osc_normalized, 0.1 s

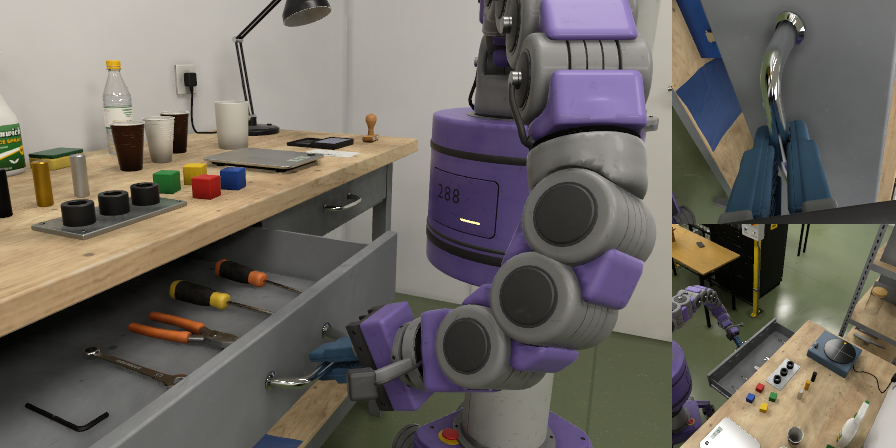R 508 159 796, 26 -87 -41, 22 -36 91, 12. Camera 806 650 1127, -51 -81 -28, -85 53 0

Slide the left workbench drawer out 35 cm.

[-0.047, 0.087, 0.001, 0.000, 0.000, 0.000, 1.00]
